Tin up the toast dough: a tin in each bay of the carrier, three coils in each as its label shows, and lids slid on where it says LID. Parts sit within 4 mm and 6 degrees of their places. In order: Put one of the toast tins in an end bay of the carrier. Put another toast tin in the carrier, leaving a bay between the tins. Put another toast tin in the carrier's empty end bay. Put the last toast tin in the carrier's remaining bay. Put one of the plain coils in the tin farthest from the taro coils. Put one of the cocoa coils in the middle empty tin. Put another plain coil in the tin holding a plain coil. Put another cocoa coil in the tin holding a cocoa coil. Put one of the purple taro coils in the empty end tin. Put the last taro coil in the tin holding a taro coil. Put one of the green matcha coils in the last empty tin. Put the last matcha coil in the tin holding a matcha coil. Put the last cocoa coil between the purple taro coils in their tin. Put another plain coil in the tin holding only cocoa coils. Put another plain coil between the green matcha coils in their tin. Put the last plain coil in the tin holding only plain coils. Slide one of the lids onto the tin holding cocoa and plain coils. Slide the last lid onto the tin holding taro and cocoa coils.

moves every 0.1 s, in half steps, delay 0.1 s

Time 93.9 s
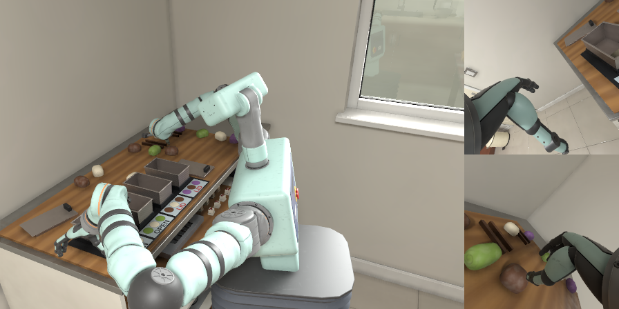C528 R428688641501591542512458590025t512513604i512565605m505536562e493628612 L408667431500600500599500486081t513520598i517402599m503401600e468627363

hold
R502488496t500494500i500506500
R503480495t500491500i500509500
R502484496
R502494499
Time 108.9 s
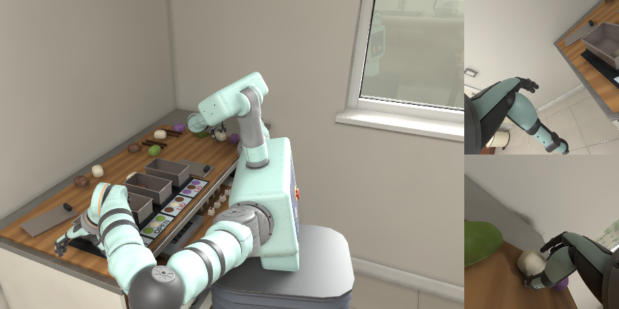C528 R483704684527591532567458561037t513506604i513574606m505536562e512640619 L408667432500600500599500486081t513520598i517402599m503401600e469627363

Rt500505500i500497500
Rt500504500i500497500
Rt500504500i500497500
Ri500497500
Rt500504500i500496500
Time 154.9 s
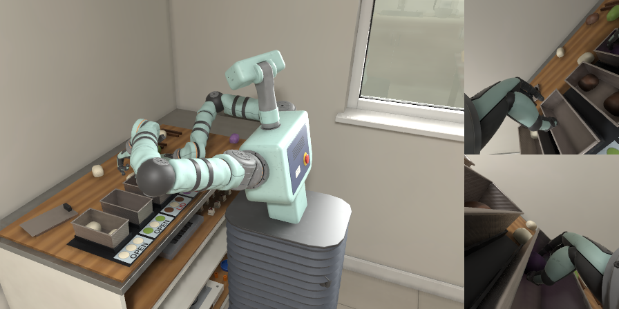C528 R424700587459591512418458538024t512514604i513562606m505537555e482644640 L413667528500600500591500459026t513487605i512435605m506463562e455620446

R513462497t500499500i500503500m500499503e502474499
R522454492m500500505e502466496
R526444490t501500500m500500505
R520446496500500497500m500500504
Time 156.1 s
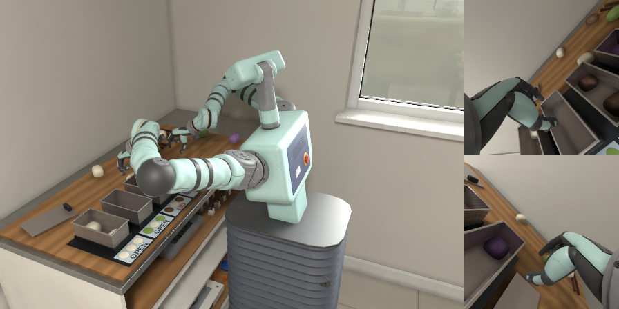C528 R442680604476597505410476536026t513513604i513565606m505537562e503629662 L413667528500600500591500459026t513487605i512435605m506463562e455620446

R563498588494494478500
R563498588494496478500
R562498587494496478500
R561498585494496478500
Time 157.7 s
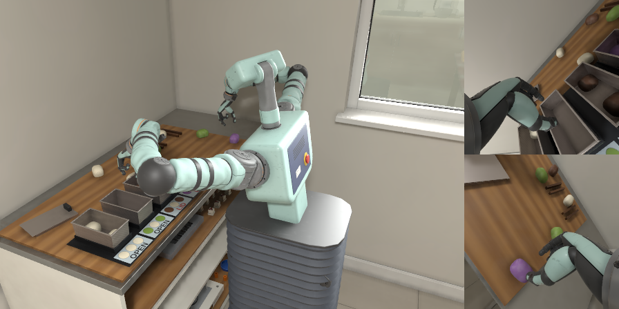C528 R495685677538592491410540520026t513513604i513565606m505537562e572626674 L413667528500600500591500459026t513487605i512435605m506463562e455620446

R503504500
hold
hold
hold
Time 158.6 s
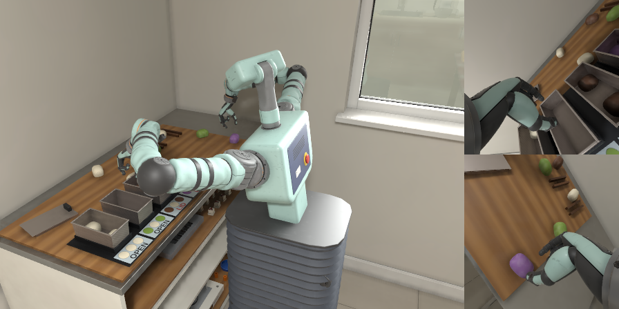C528 R496688678541591492411542519026t513513604i513565606m505537562e572626674 L413667528500600500591500459026t513487605i512435605m506463562e455620446

hold
hold
R500488500t500495500i500506500
R497480500t500492500i500509500
R499484498t500492500
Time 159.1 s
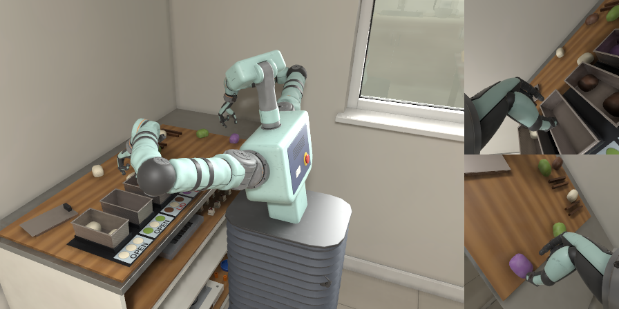C528 R496687678541591491411542519029t513511604i513568606m505537562e571626674 L413667528500600500591500459026t513487605i512435605m506463562e455620446

R502494499
R506510498500502500500
R509526495500504500500
R510540496500504500500
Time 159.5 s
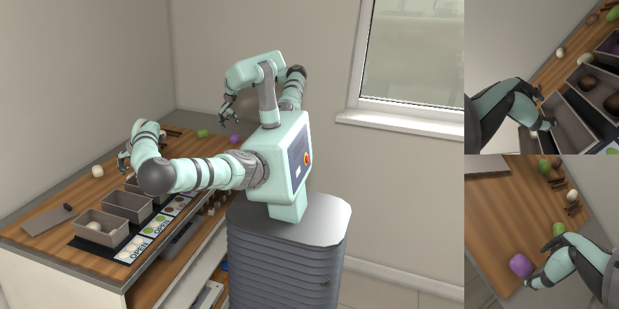C528 R496688678541591491412542520038t513505604i513574606m505537562e571626674 L413667528500600500591500459026t513487605i512435605m506463562e455620446

R511552498
R510552496
R510544496
R510534496
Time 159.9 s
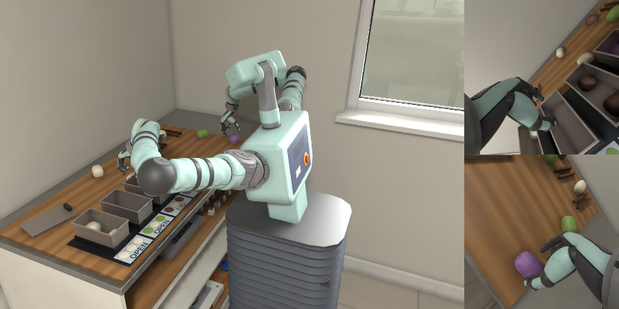C528 R498699678541591490412542521038t513504604i513574606m505537562e571628675 L413667528500600500591500459026t513487605i512435605m506463562e455620446

R507524496
R506512498
hold
hold
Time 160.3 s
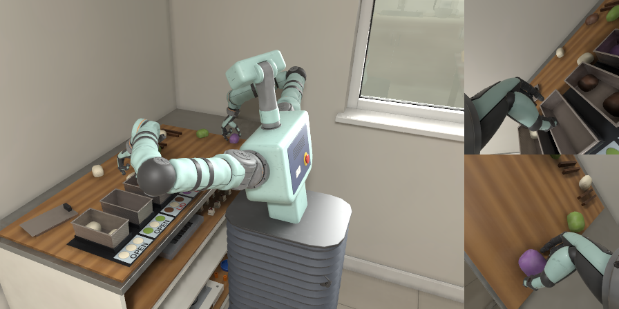C528 R499704677541591490412542521038t513504604i513574606m505537562e571628675 L413667528500600500591500459026t513487605i512435605m506463562e455620446

hold
Rt500504500i500498500
Rt500506500i500496500
hold
Rt500504500i500496500
Rt500504500i500496500
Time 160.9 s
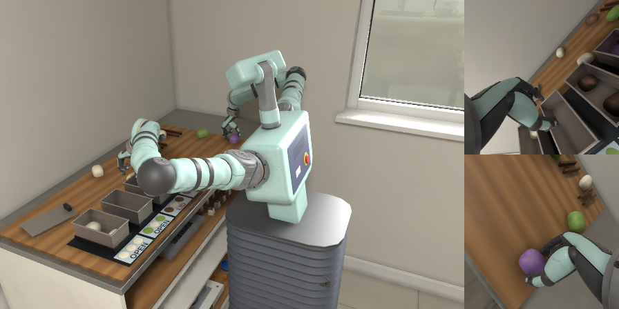C528 R499704677541591490412542521032t513509604i513570606m505537562e571628675 L413667528500600500591500459026t513487605i512435605m506463562e455620446

Rt500504500i500496500
Ri500495500
Rt500498500i500495500
Rt500501500i500498500
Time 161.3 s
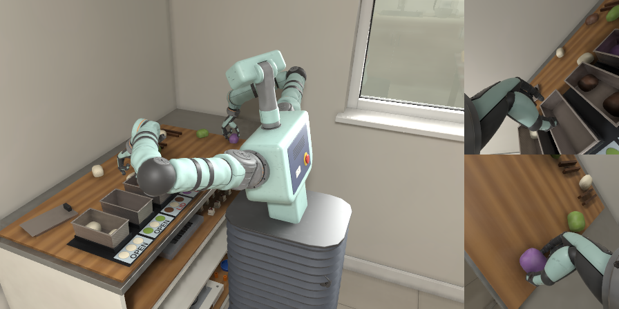C528 R499704677541591490412542521027t513512605i513566606m505537562e571628675 L413667528500600500591500459026t513487605i512435605m506463562e455620446

Rt500506499i500495499m500500498
Ri500497499m500500497
Rt501508499i501495499
Rm500500497
Rt500505500i501494500
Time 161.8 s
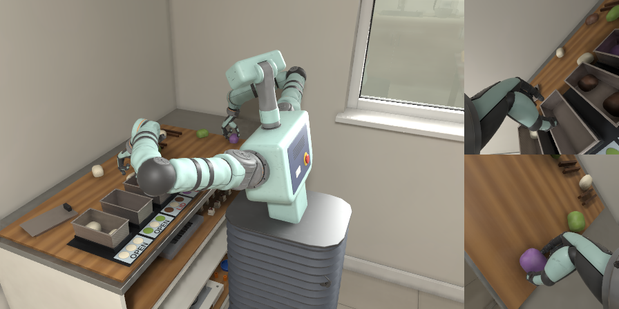C528 R499704677541591490412542521025t513514604i513565605m505537560e571628675 L413667528500600500591500459026t513487605i512435605m506463562e455620446

Rm500500497
hold
R502490499
R502482499
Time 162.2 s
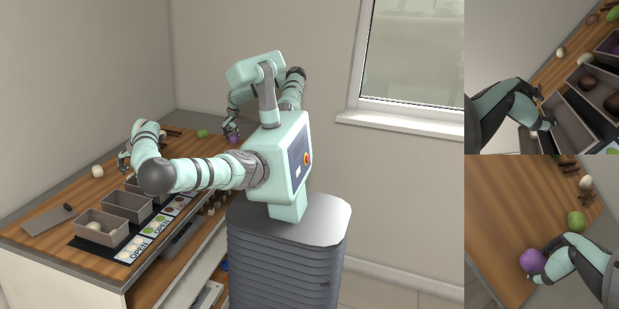C528 R499704677541591490412542521024t513514604i513564606m505537557e571628675 L413667528500600500591500459026t513487605i512435605m506463562e455620446

R502472499t500506499i500494499m500500499
R500460497
R500442497500502500500
R498430494
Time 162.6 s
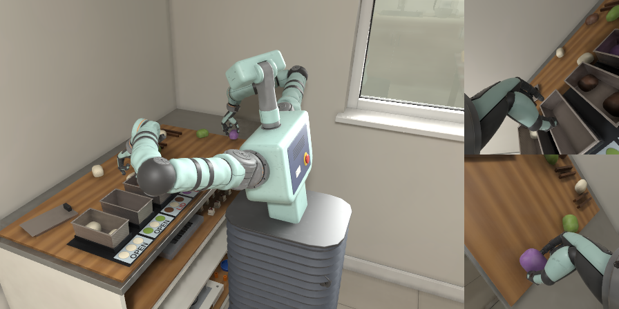C528 R499697677541591490412542521023t513515604i513564605m505537556e572627674 L413667528500600500591500459026t513487605i512435605m506463562e455620446

R485430473499502498500
R470436450499504498500
R458448430500504500500
R450462419500504500500e441496514
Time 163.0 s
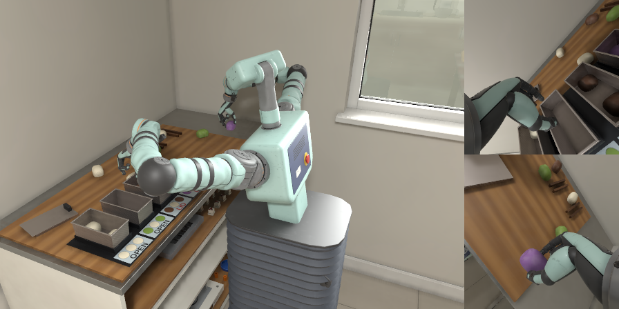C528 R494683670541591489413542524023t512515604i513564605m505537556e571626674 L413667528500600500591500459026t513487605i512435605m506463562e455620446

R445474413500504500500
R444478411500504500500
R447486411498506501500
R447490411498506501500
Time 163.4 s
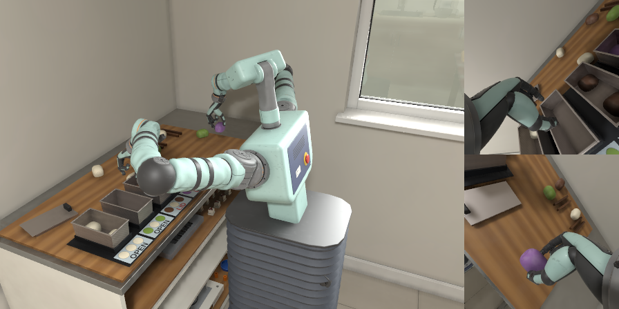C528 R482678651541590488414543526022t513515604i513563605m505537556e556625677 L413667528500600500591500459026t513487605i512435605m506463562e455620446

R445492410498504501500
R445492410498504501500
R445494410498504501500
R447496411500504500500
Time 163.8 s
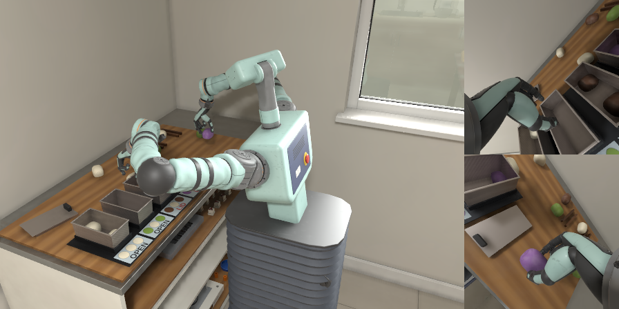C528 R469677631540590486414543529022t513515604i513563605m505537556e535624675 L413667528500600500591500459026t513487605i512435605m506463562e455620446

R447498411500506500500
R445498413
R445500413498504501500
R447500411498506501500
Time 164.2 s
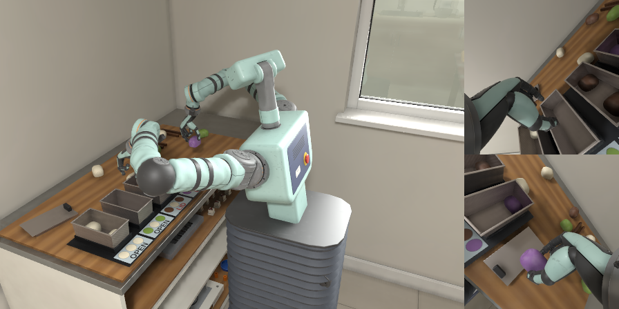C528 R457677611541590486416543532022t513515604i513563605m505537556e513622666 L413667528500600500591500459026t513487605i512435605m506463562e455620446

R447500411
R446502414498504504500
R450504421498504504500
R455506430498504501500
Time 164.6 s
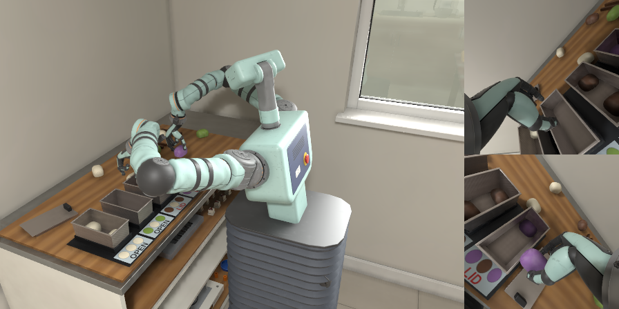C528 R444678591540590484417543535022t513515604i513563605m505537556e495620651 L413667528500600500591500459026t513487605i512435605m506463562e455620446

R468508448498504501500
R480510467
R491506487
hold
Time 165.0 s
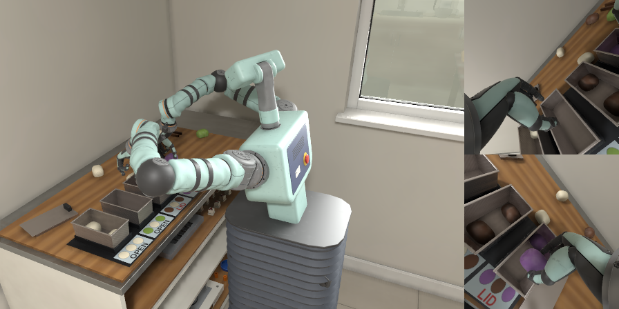C528 R437680581539590483417543536022t513515604i513563605m505537556e487621639 L413667528500600500591500459026t513487605i512435605m506463562e455620446

hold
hold
hold
hold
R503496503
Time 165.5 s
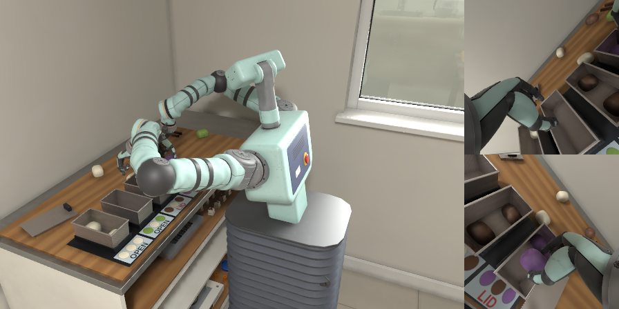C528 R437680581539590483417543536022t513515604i513563605m505537556e486622639 L413667528500600500591500459026t513487605i512435605m506463562e455620446

R504496505
hold
hold
hold
R506512498
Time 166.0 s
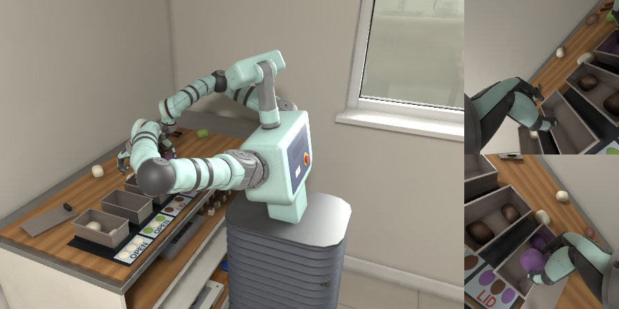C528 R437680581539590483417543536022t513515604i513563605m505537556e487622639 L413667528500600500591500459026t513487605i512435605m506463562e455620446

R510528494
R512544495
R513556497
R513554497
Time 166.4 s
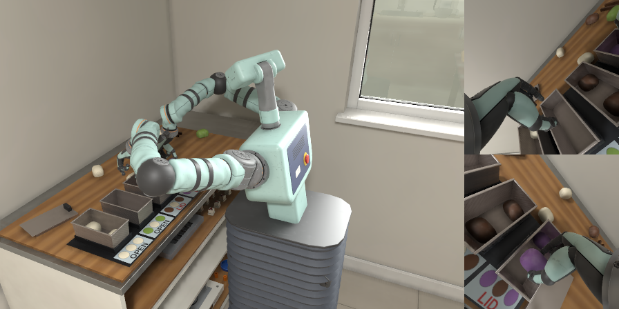C528 R439687580539590483417543536022t513515604i513563605m505537556e486625639 L413667528500600500591500459026t513487605i512435605m506463562e455620446

R513546497
R513534497
R513524497
R513516497
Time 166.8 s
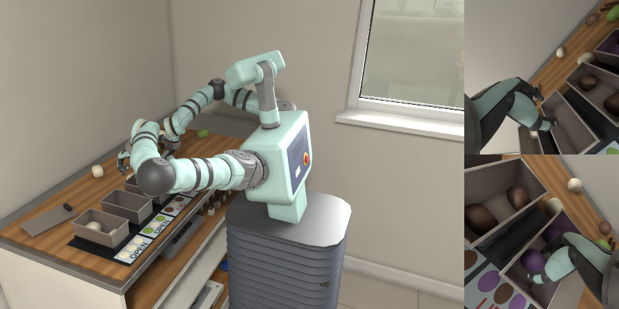C528 R441698579539590483417543536022t513515604i513563605m505537556e484631639 L413667528500600500591500459026t513487605i512435605m506463562e455620446

R513512497
hold
hold
R503496500
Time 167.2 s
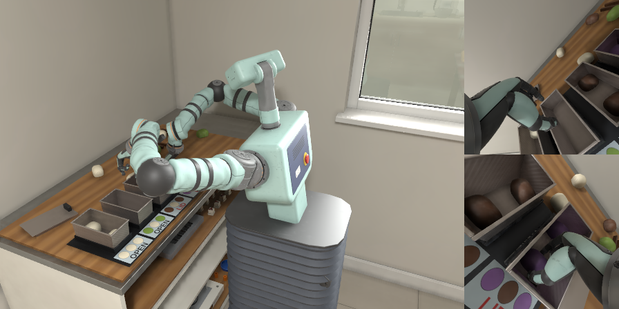C528 R443701578539591483417543536022t513515604i513563605m505537556e484632640 L413667528500600500591500459026t513487605i512435605m506463562e455620446

hold
Rt501504500i500496500
Rt500501500i500499500
R503494500t500499500i500501500
R503486500t500498500i500501500
R501476502
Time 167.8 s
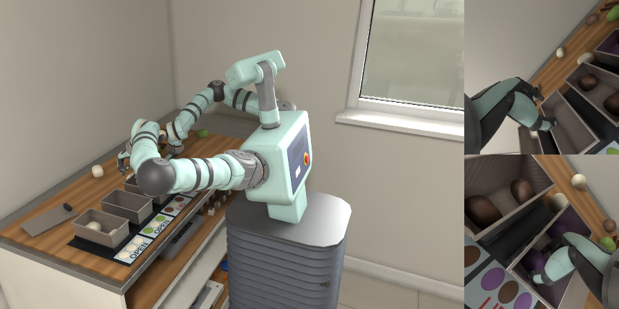C528 R443701578539590483417543536023t513515604i512565606m505537556e484632639 L413667528500600500591500459026t513487605i512435605m506463562e455620446

R498468504i500501500m500500502
R492462507m500500503
R485450510m500500505
R481440511500502500500m500500504
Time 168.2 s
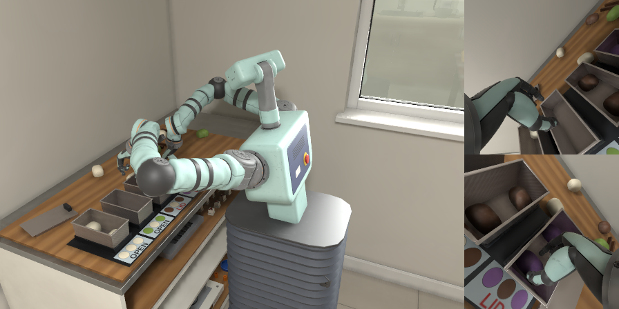C528 R442695579539591483417542536025t513514604i512565605m505537557e485628639 L413667528500600500591500459026t513487605i512435605m506463562e455620446

R488440513501504502500m500500503
R499448520501504502500m500500502
R508464543500508500500
R515480569500510500500
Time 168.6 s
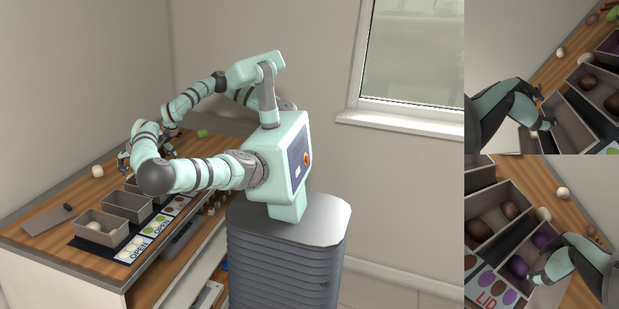C528 R438683582538591482418542538025t513514604i512565605m505537561e487622640 L413667528500600500591500459026t513487605i512435605m506463562e455620446

R519490592500512500500
R521496606500512500500e551510567
R521498609500512500500e554514565
R522496608502514499500e555512558
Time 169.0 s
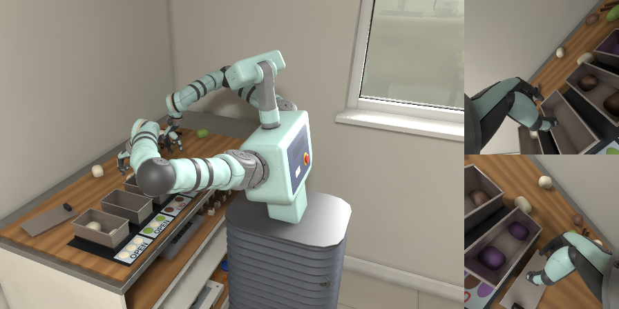C528 R442680601536591479421542545025t513514604i512565605m505537562e497621653 L413667528500600500591500459026t513487605i512435605m506463562e455620446

R521496606502514499500
R521498606500514500500
R521498606500514500500
R521498606502512499500
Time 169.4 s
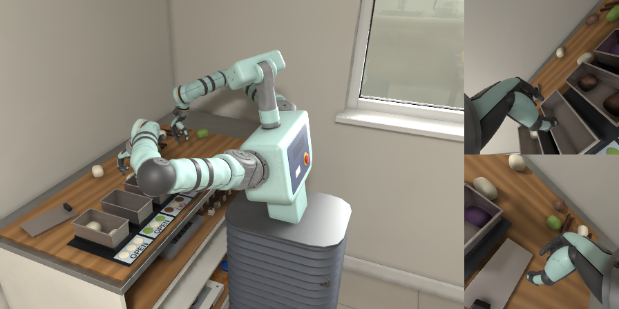C528 R446680625534591475427542553025t513514604i512565605m505537562e511623665 L413667528500600500591500459026t513487605i512435605m506463562e455620446

R521498606502512499500
R521496606500514500500
R521496606501514502500
R520498605503514500500
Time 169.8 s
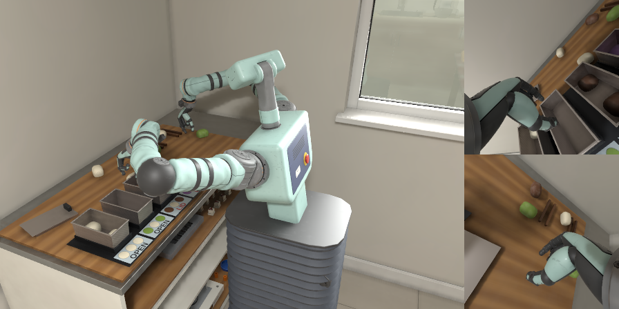C528 R450680648531590471433543561025t513514604i512565605m505537562e523626672 L413667528500600500591500459026t513487605i512435605m506463562e455620446

R520496605502514499500
R520496605500514500500
R521496606501512502500
R520498605503512500500
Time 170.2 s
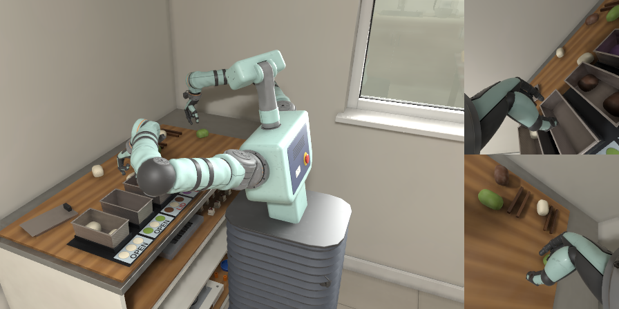C528 R454680672528590468440543567025t513514604i512565605m505537562e531628676 L413667528500600500591500459026t513487605i512435605m506463562e455620446

R519508595503514500500
R517516581503512500500
R511528552502508499500
R504536523500506500500
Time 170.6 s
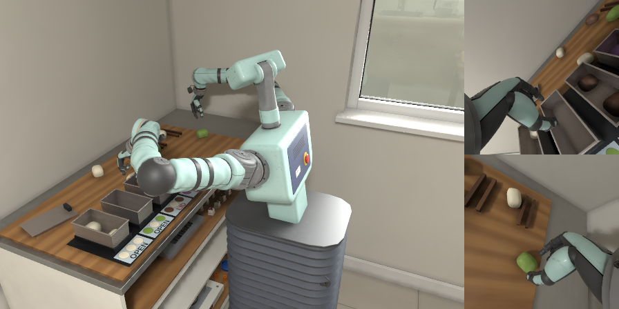C528 R458682694525591466446542573025t513514604i512565605m505537562e533631677 L413667528500600500591500459026t513487605i512435605m506463562e455620446

R502522506
hold
hold
hold
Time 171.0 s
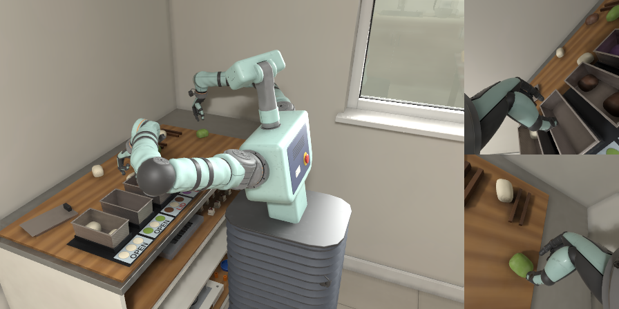C528 R458688697524590465448543574025t513514604i512565605m505537562e533633677 L413667528500600500591500459026t513487605i512435605m506463562e455620446

hold
R500498497
R499498496
hold
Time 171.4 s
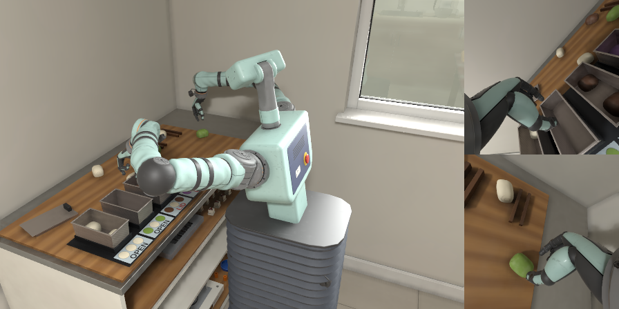C528 R458688697524591465448542574025t513514604i512565605m505537562e533633677 L413667528500600500591500459026t513487605i512435605m506463562e455620446

hold
hold
R500486500t500494500i500505500
R501478502t500491500i500509500
R500484500
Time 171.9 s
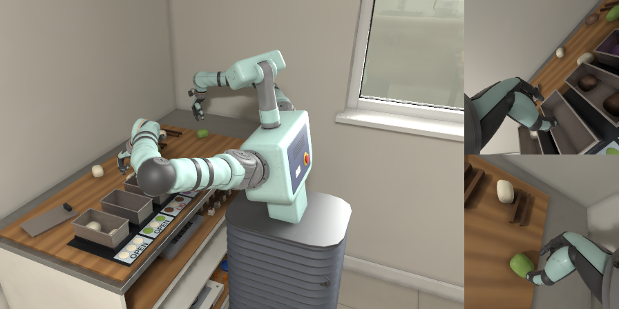C528 R458687697524591465448542574026t513513604i512566605m505537562e533633677 L413667528500600500591500459026t513487605i512435605m506463562e455620446

R502496499
R503510495
R506524492503498500500
R506540492
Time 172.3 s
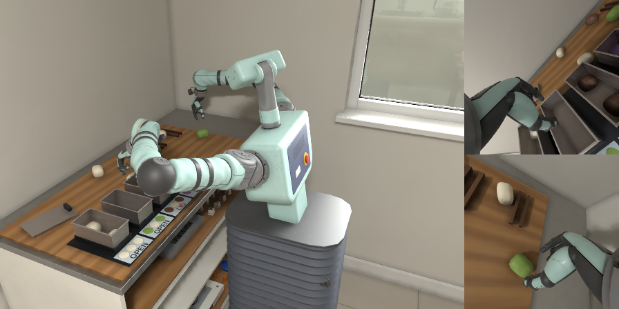C528 R457687696524591465448542574038t513505604i512574605m505537562e532633677 L413667528500600500591500459026t513487605i512435605m506463562e455620446

R506552492
R506552492
R508544491
R506534492
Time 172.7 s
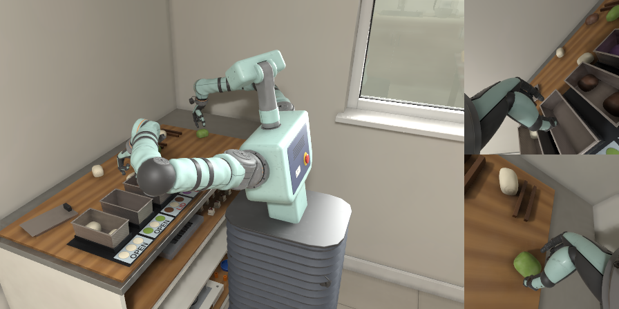C528 R458697695524591466448542574038t513505604i512574605m505537562e533637678 L413667528500600500591500459026t513487605i512435605m506463562e455620446

R505524493e494506500
R505514496e496500498
R503502497
hold
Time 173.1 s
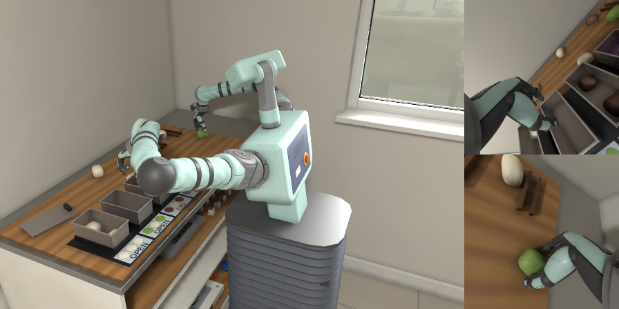C528 R459704694524591466448541574038t513505604i512574605m505537562e534638678 L413667528500600500591500459026t513487605i512435605m506463562e455620446

hold
Rt500504500i500498500
Rt500506500i500496500
Rt500506500i500496500
Rt500505500i500495500
Rt500504500i500496500
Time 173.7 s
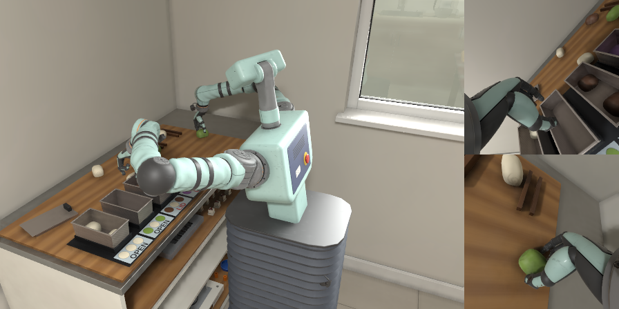C528 R459704694524591466448541574032t513509604i512571605m505537562e534638678 L413667528500600500591500459026t513487605i512435605m506463562e455620446

Ri500495500
Rt500498500i500495500
Ri500495500
Rt500501500i500498500
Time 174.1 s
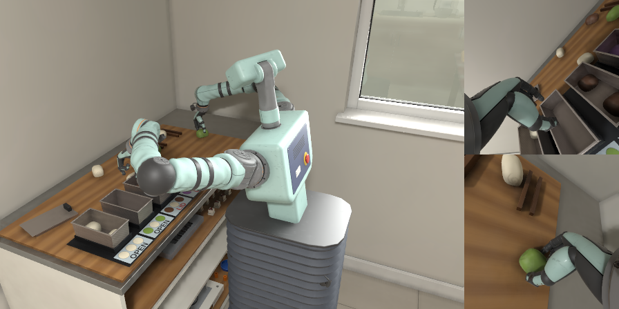C528 R459704694524591466448541574028t512511604i512566605m505537562e534638678 L413667528500600500591500459026t513487605i512435605m506463562e455620446

Rt501507499i501496499m500500498
Rm500500497
Ri501495499
Rt500505500i501494500m500500497
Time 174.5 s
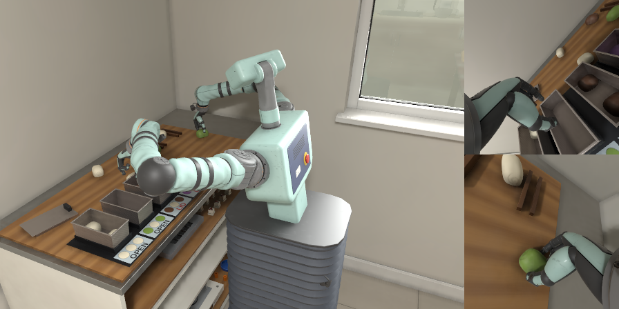C528 R459704694524591466448541574025t513513604i513565605m505537560e534638678 L413667528500600500591500459026t513487605i512435605m506463562e455620446

hold
Rm500500497
Rt500505500i500494499
R502490499
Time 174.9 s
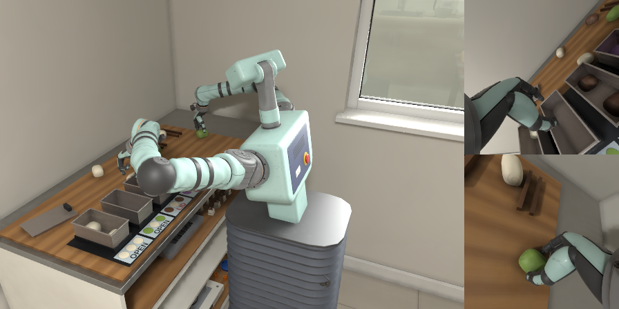C528 R459704694524591466448541574024t513513604i513563606m505537557e534638678 L413667528500600500591500459026t513487605i512435605m506463562e455620446

R502482499t500506500i500494499
R502470499
R502456499
R502444499500502500500
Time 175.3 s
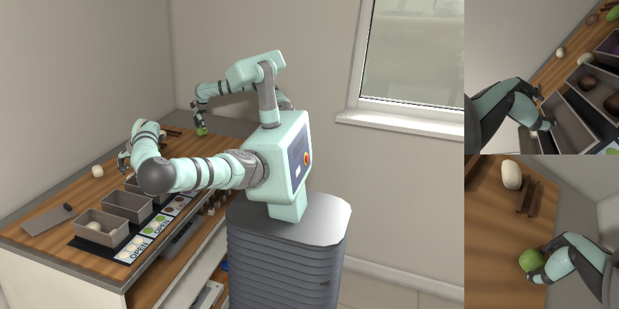C528 R459699694524591466448541574023t513514605i513563605m505537556e534637678 L413667528500600500591500459026t513487605i512435605m506463562e455620446

R498436491500504500500
R484438472500506500500
R465446451499508498500
R451458431499508498500
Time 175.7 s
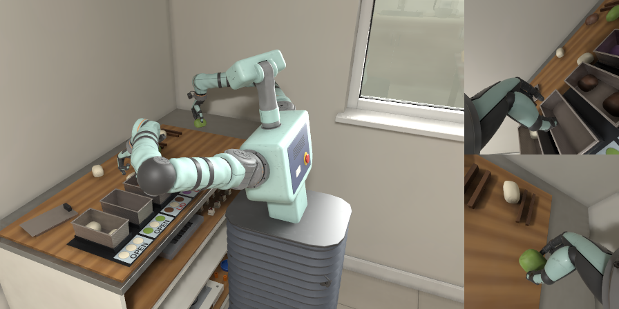C528 R456687690523591465450542576023t513514605i513563605m505537556e534632677 L413667528500600500591500459026t513487605i512435605m506463562e455620446

R442468418500510500500
R439474415500510500500
R439480415498510501500
R440484412498510501500t500506499i500493499
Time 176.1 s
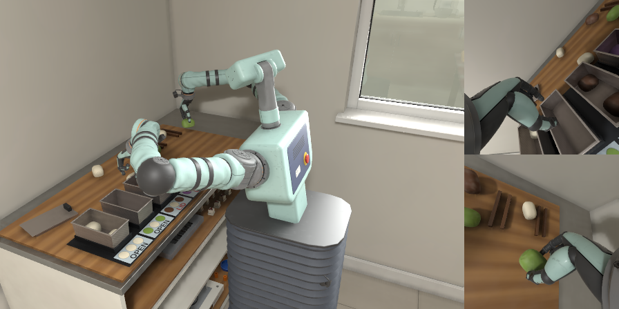C528 R443681672521591463456542580023t513514605i513563605m505537556e522628673 L413667528500600500591500459026t513487605i512435605m506463562e455620446

R440486412500510500500
R439490415500510500500
R438492413498510501500
R440492412498510501500
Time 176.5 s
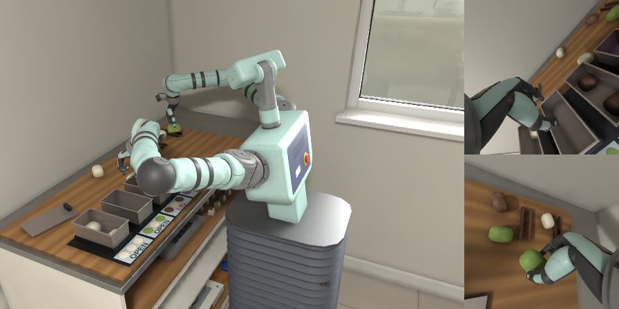C528 R429679653518591462463542583022t513515605i512562605m505537556e507626664 L413667528500600500591500459026t513487605i512435605m506463562e455620446

R441492414498510501500
R443494419501508502500
R449496426501508502500
R459496440498508501500
